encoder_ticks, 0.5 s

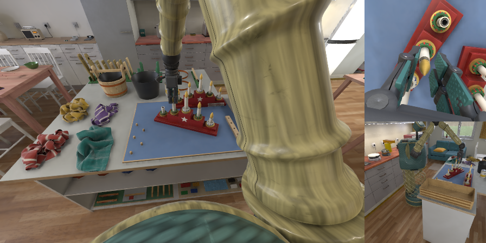R joints 149 -10 -6 103 16 -48 102, 738 -198 182, 0 0 -100, 92 -40 0, 27. Torso joints 559. Base. Head -20 43. Camera 128 -28 593, 69 -25 -68, -34 -94 0
3747,1930,1975,3221,2232,1502,3212,27,559,0,0,2048,1819,2537

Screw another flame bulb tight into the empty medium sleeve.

3748,2084,2110,3221,1959,1512,2697,27,559,0,0,2048,1820,2537
